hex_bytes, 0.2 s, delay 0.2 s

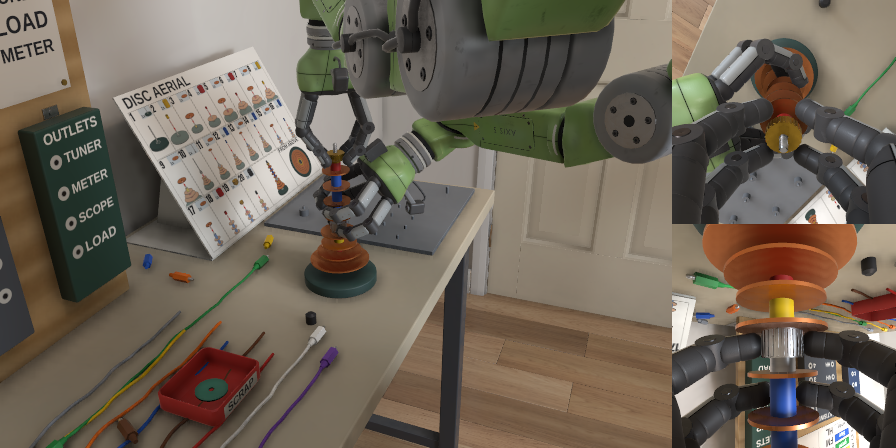R -32 415 860, -81 52 -29, 34 0 -94, 21, tips 18 -19 131, 18 18 131, -18 15 130, -18 -15 130. L -14 311 867, 0 100 0, -99 0 -13, 14, tips 19 15 147, 18 -16 146, -18 -15 146, -18 15 147. Base. Camera 520, -2 44 90, 100 4 0

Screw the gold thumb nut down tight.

800800800800800800DC88008008008008008008008008008008008007FC8018017F9802280F4E8017BF80080083C7FC80083F7FF8007B2801800800800
